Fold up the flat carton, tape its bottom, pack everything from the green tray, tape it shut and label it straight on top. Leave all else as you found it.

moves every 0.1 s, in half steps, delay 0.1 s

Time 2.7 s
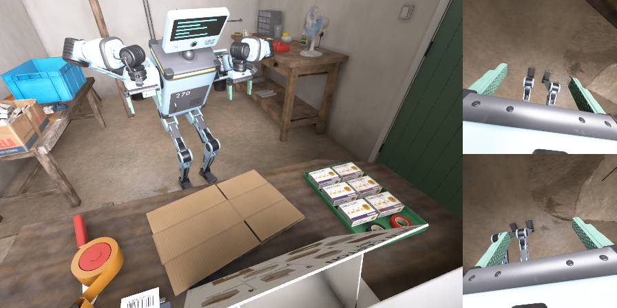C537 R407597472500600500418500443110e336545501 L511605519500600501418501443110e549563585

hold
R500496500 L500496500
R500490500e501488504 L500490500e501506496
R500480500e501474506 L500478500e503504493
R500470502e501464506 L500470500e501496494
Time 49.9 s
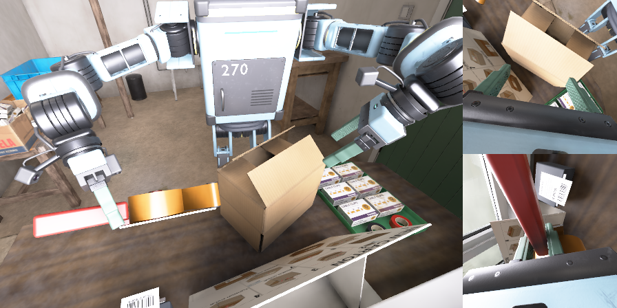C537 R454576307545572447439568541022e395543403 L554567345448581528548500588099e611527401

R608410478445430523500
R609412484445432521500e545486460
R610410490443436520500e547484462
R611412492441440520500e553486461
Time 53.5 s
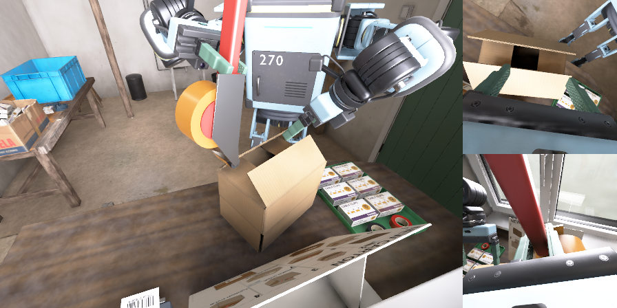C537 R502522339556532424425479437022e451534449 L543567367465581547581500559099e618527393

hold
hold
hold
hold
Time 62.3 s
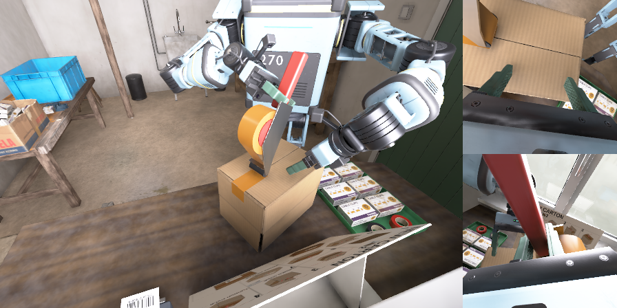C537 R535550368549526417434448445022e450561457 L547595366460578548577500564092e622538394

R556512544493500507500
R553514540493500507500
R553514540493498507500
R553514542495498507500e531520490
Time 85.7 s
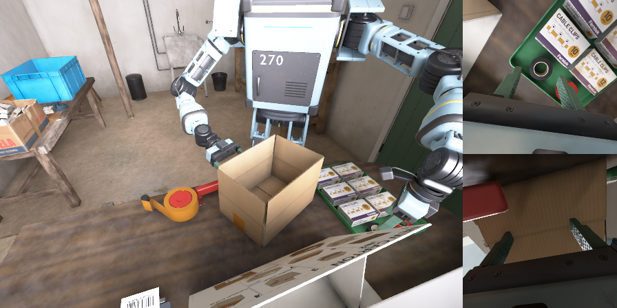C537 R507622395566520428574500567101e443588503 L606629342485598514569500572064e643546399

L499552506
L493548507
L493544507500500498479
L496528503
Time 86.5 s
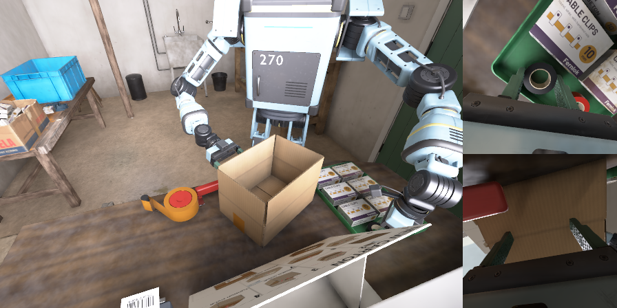C537 R507622395566520428574500567101e443588503 L606642344486598514569500572050e639553399

L496434499500498500500e534452495
L484424501497482495500e536446499
L471432506492464491500e528446498
L460440506489452488500e518446498
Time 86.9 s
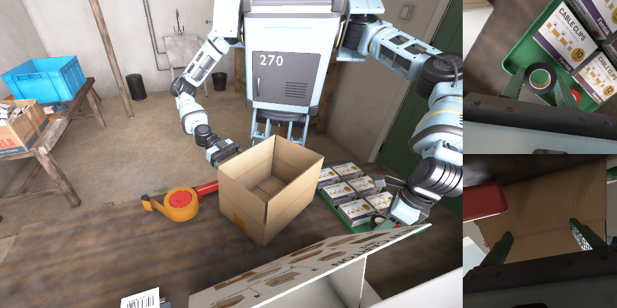C537 R507622395566520428574500567101e443588503 L602628344487599509559500581050e646542399

L456442505489444488500e507450496
L453446509490440490500e501454496
L455442507489438494500e497452496
L453442509489434496500
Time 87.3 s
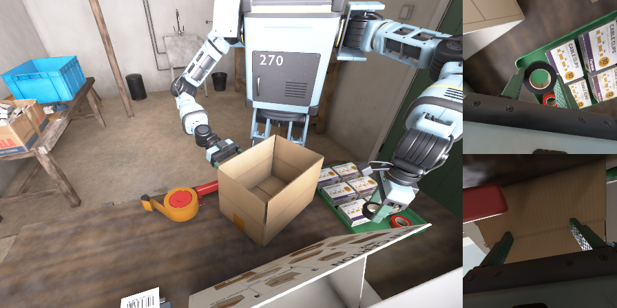C537 R507622395566520428574500567101e443588503 L594618345493600498525504597050e646531398

L453444511489432498500
L452444514492430500500
L454444513492428502500e476460495
L452446514491424504500e473460495
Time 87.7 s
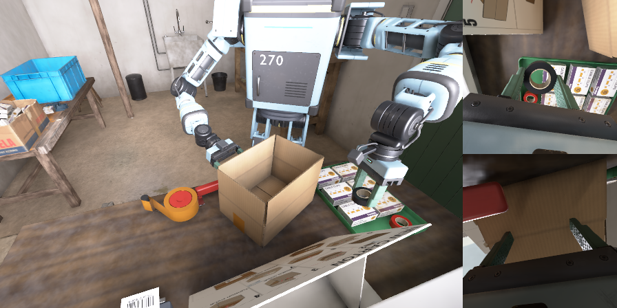C537 R507622395566520428574500567101e443589503 L584606348498599488475511596050e643523397

L450448516491422506500e471464496
L449448518492420510500e469468496
L449450520492418512500e469470496
L450452524492418512500e465472497
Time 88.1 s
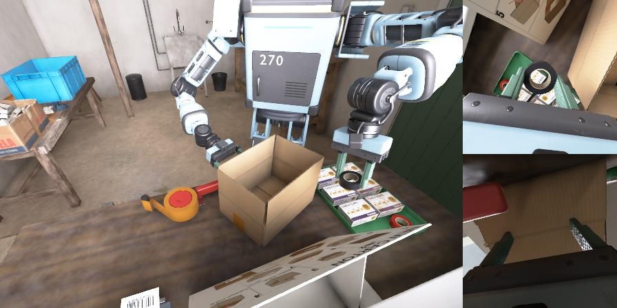C537 R507622395566520428574500567101e443589503 L572593352502598481421514560050e636516396

L448460527495418513500e461474498
L447462529495416515500e457476498
L445472533497414515500e453482499
L447486539496414513500e449488498
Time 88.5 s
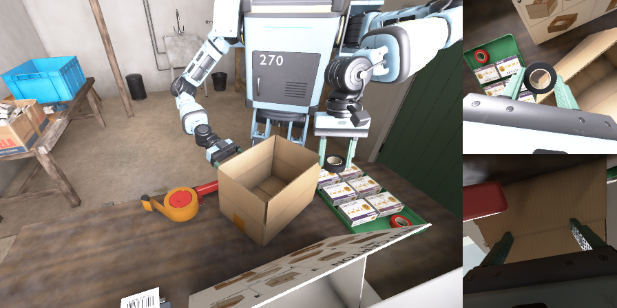C537 R507622395566520428574500567101e443588503 L562586358505598479401507510050e627511396

L449496543498414511500e445492499
L456514544500420508500e446502496
L461520540499430504500e453506499
L473528536500448502500e459512498
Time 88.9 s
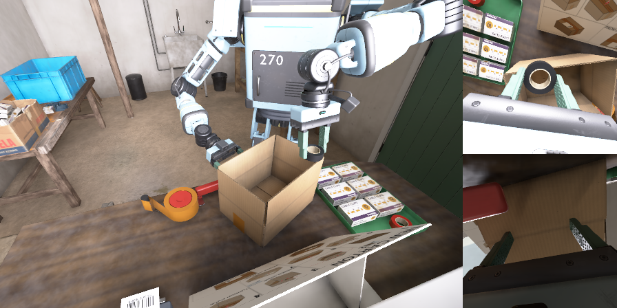C537 R507622395566521428574500567101e443589503 L551587368512598483416500446050e616511395

L481522528500466500500
L493518516500482500500
hold
hold
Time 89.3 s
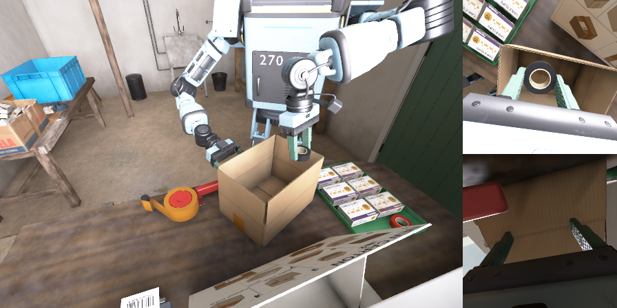C537 R507622395566520428574500567101e443589503 L549590372514598484426500433050e612512395

hold
hold
L505544503
L507588507500498500500
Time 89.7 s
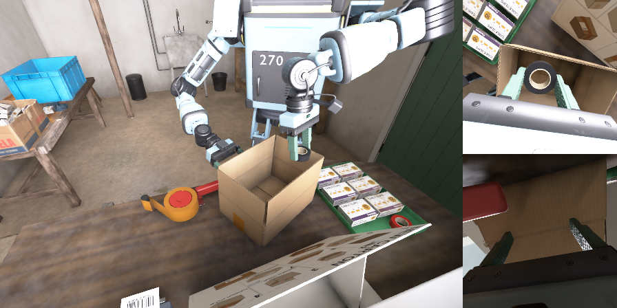C537 R507622395566520428574500567101e443588503 L549591371514598484426500433050e612514395

L507610507e486558493
L502606502e481556498
L498610502e478564500
L498610502e476568503
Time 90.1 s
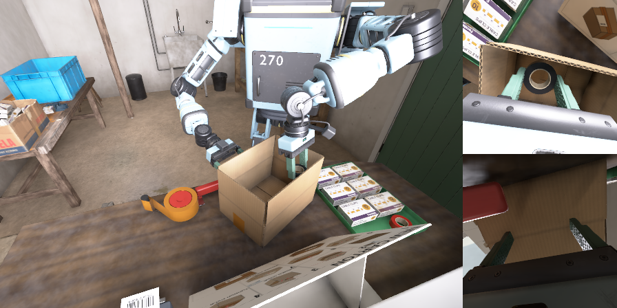C537 R507622395566520428574500567101e443588503 L550614372515598485427500432050e608527394

L500608502e476568505
L500600500e477566509
L500580500e482554510
L500554500500500500512e487536509
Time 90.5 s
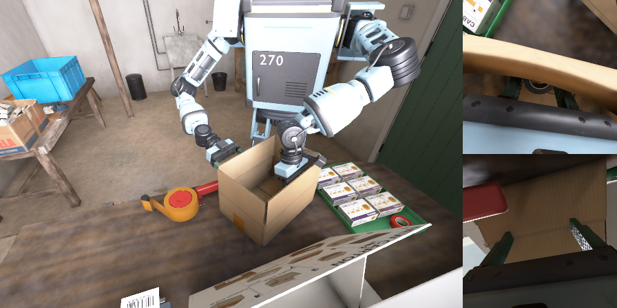C537 R507622395566520428574500567101e443588503 L550637373515598485426501432050e603541396

L500528500
hold
hold
hold
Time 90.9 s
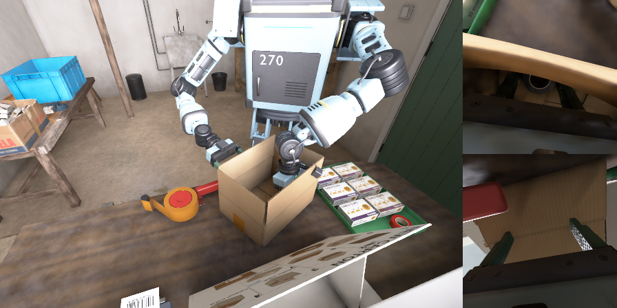C537 R507622395566520428574500567101e443588503 L550642373515598485426500432062e602543397

hold
L500466500
L500428500
L500398498e524430489
L500386500e525422491
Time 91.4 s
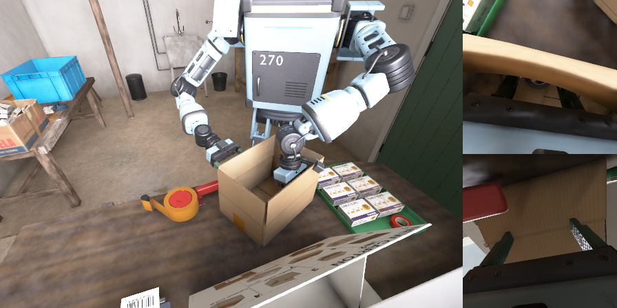C537 R507622395566520428574500567101e443588503 L550632372514598485426500432062e606534395

L500376500e525420495
L500376500e527424501
L502374498e525426505
L509378494502502502500e534432505
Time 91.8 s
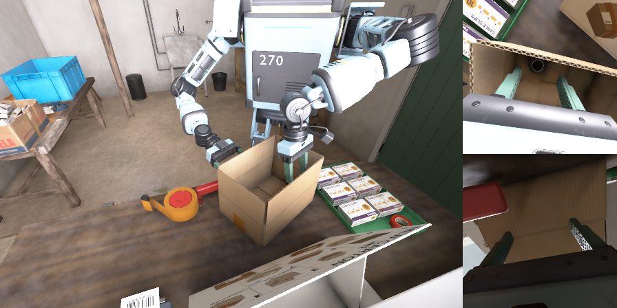C537 R507622395566520428574500567101e443588503 L550605372514598485426500432062e611518395

L535406483512514508500
L563440469521526512503
L591478457519524513500
L607512456509518506500e596516509
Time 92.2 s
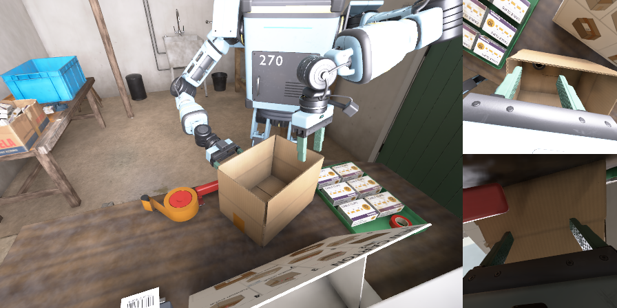C537 R507622395566520428574500567101e443589503 L559587368506600493419501442065e629513395

L613536461502512502500e584518514
L609542464498510498500e577518517
L608552470495510495500e571524518
L609558474493510493500e567526519
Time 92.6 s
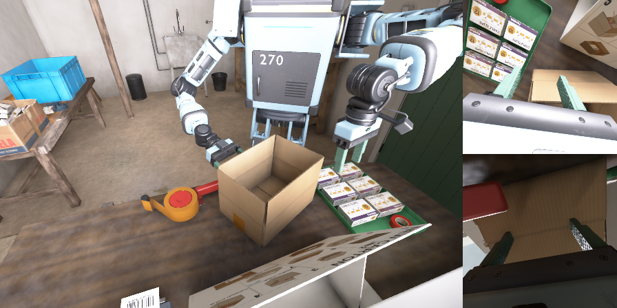C537 R507622395566520428574500567101e443588503 L583595360504600494413501450065e646517399

L606560477493512495500e564524522
L600560480491512496500
L593560483491512496500
L587560487491514496500
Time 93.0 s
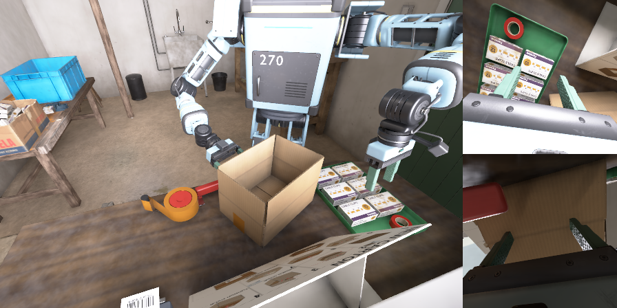C537 R507622395566520428574500567101e443588503 L605608355507599487409501458065e659523404

L577558489493514497500
L570554492496512499500e540534525
L566552493496512499500
L558548494494510499500
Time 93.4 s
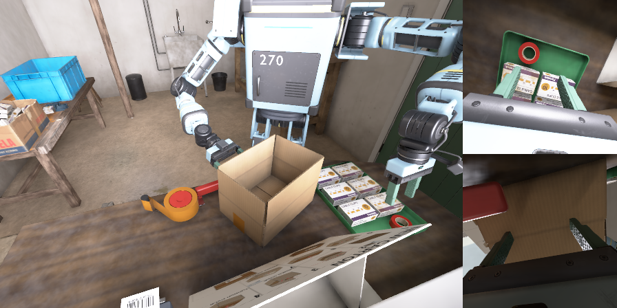C537 R507622395566520428574500567101e443589503 L623622353507598482405501468065e668530409

L536528497496506501500
L512510500
hold
hold
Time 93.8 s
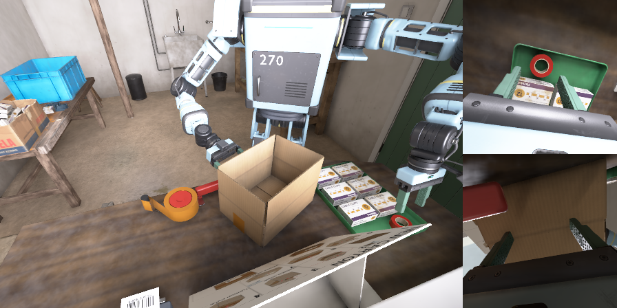C537 R507622395566520428574500567101e443588503 L628626352506598480404500471065e670532410

L496528499
L491554496
L495560493
L500550490
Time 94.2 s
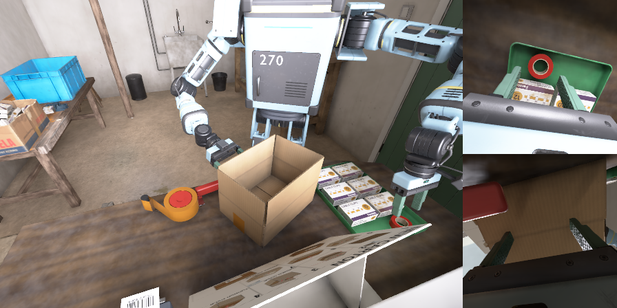C537 R507622395566520428574500567101e443589503 L627633352506598480404500470065e666536408

L502546491
L501542494500502500478e477518488
L501526496
hold
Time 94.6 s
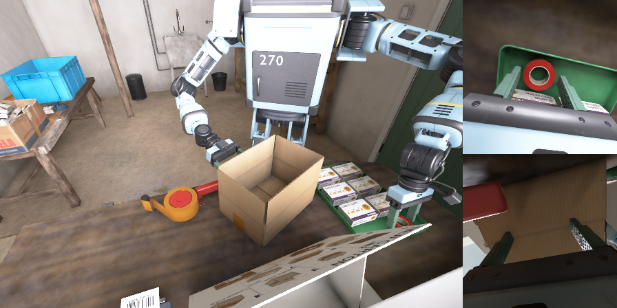C537 R507622395566520428574500567101e443588503 L627642350506598480404500471059e662540406

hold
L500494500
L498462500
L490426500
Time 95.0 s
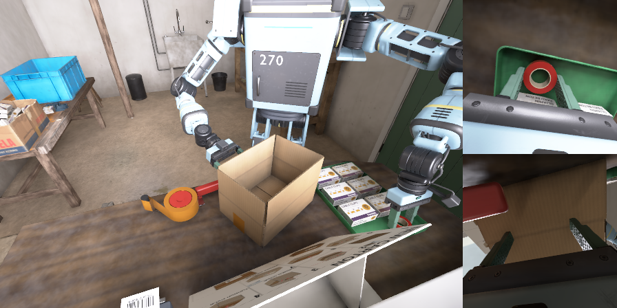C537 R507622395566520428574500567101e443589503 L627642350506598480404500471053e663539407

L464410505499496504500
L436412509499492506500e499460496
L414414511501490506500e481460485
L404414517503490505500e469464480
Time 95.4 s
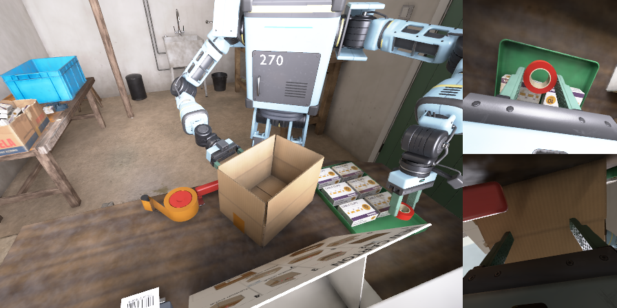C537 R507622395566520428574500567101e443589503 L618623351504598480405497468053e664530406

L400416522503488504500e463466479
L399418524503486504500e452466475
L398420529502482502500e446464474
L398422533502480502500e438464474
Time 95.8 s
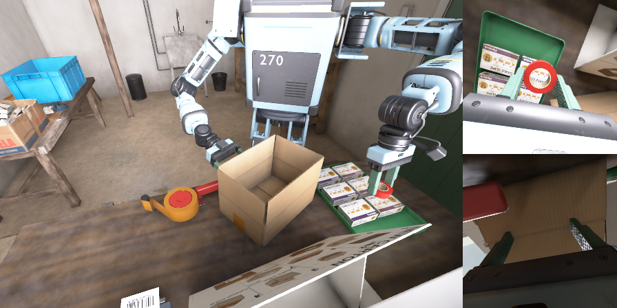C537 R507622395566520428574500567101e443589503 L596605356503598482409495458053e655522401

L399424537504478499500e430464475
L396426539504478499500e422460479
L393438544504476497500e410466479
L395452544502474498500e405472484
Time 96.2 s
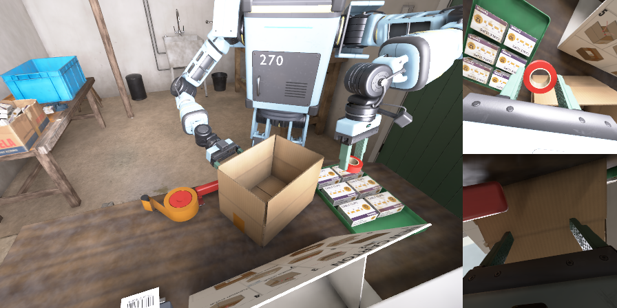C537 R507622395566520428574500567101e443589503 L574589364506599485417497444053e638514397

L405478537499478496500
L418500529499486494500
L437530521499492494500
L451538512497498496500
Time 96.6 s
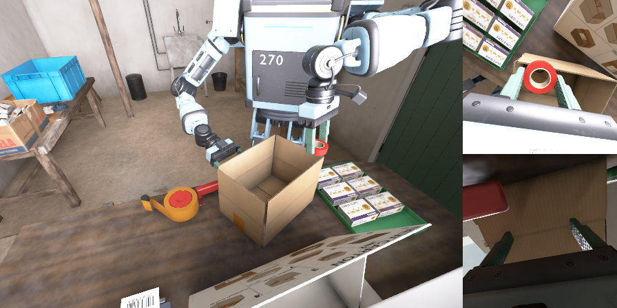C537 R507622395566520428574500567101e443589503 L554586372513598486426500433053e619514395

L475528505
hold
hold
L500500500
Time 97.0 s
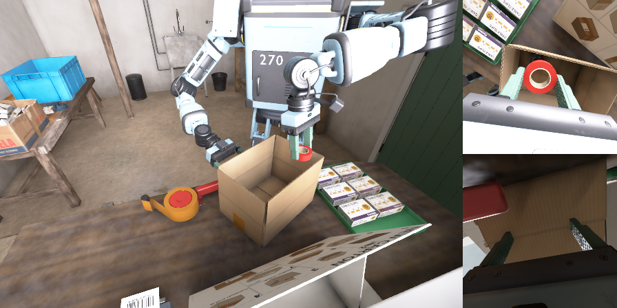C537 R507622395566520428574500567101e443588503 L550590372514598485426500432053e615516394

L500506500
L500540500e491516498
L502578500500500498500e487536496
L502598500e485552495
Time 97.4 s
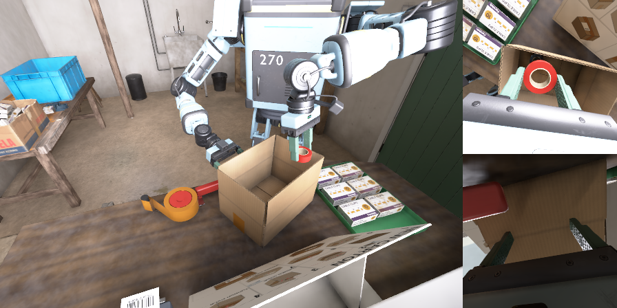C537 R507622395566520428574500567101e443589503 L550596373514598485426500433053e613520394

L502600500e485556497
L502602502e484558501
L500598500e482558504
L500598500e481558506
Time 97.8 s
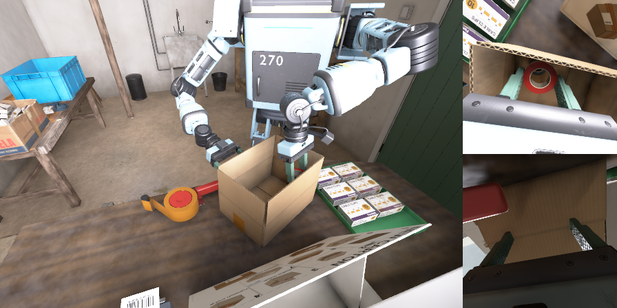C537 R507622395566520428574500567101e443588503 L550618372515598485426501432053e610532394

L500592502e481556508
L500568500e485542507
L500548500500500502510e489530506
L500526500500500500509e495516503
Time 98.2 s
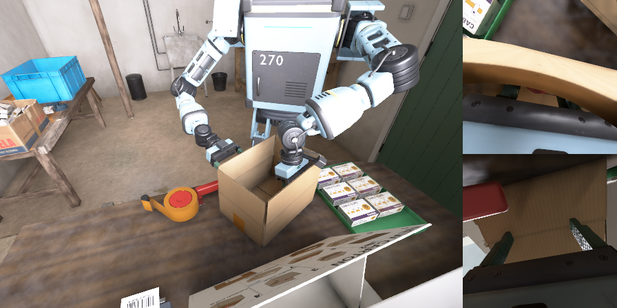C537 R507622395566520428574500567101e443589503 L550635372515598485426500433053e606542396

L500508500
L500502502500500500500
hold
hold
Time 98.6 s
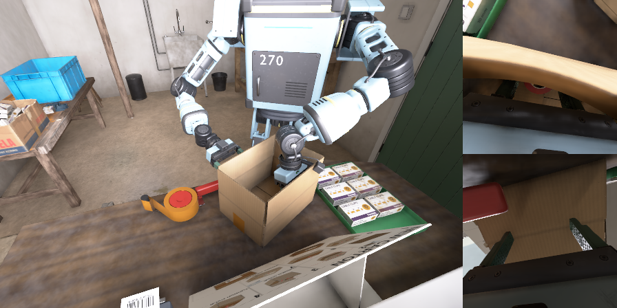C537 R507622395566520428574500567101e443589503 L550637373515598485426500433062e606543396

hold
L500464498
L500426498
L500394498e523432491
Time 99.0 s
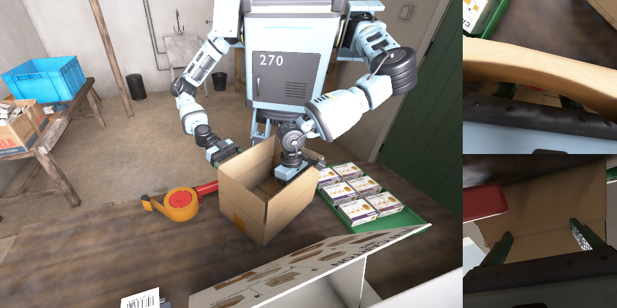C537 R507622395566520428574500567101e443588503 L550629372514598484426500433062e608538395

L500382502e523426493
L500372500e524424495
L500376500502502500500e520428500
L508378488501512496500
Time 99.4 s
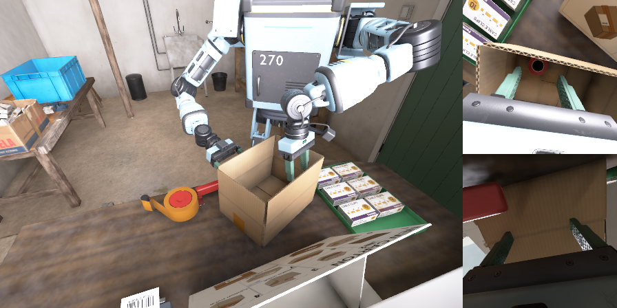C537 R507622395566520428574500567101e443589503 L550600372514598484425500434062e613523394

L520386478502526491505
L542414467507546484500
L561442457512564479504
L571476457518574480500e541486502
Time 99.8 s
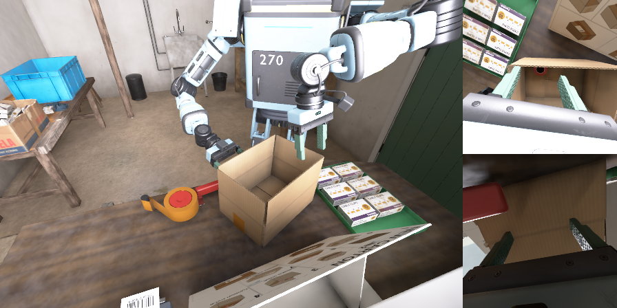C537 R507622395566520428574500567101e443589503 L558584366519597484409511460071e620513395

L575502465525576481504e543500502
L576528471525578485500e547516501
L575546475526580489500e549526500
L570564482527582493500e547536501
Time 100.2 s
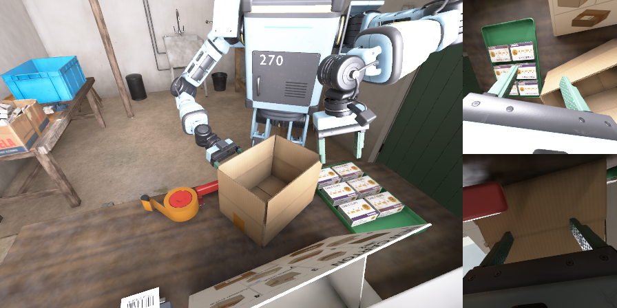C537 R507622395566520428574500567101e443588503 L574589359522597490405523520075e630515395

L563578487528584496500e541544502
L553586491526582499500e533546504
L546592497526578499500e521550502
L535588501524570499500e508548500
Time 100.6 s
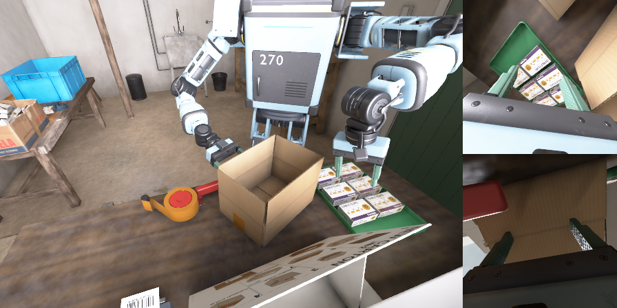C537 R507622395566521428574500567101e443588503 L586607357520598498434515574075e637526395

L527578503522560500500e500542500
L521572504520550500500
L515566505518540500500
L507538503510524500500
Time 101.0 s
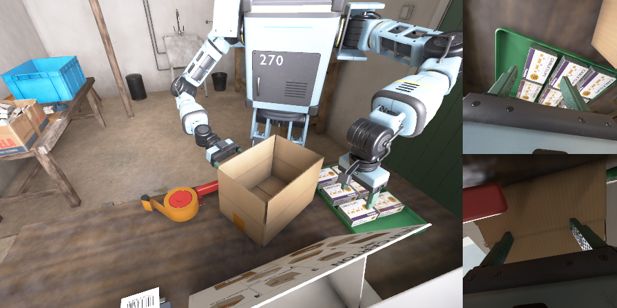C537 R507622395566520428574500567101e443589503 L591623358520598506467501594075e636535395

hold
hold
hold
L509524502
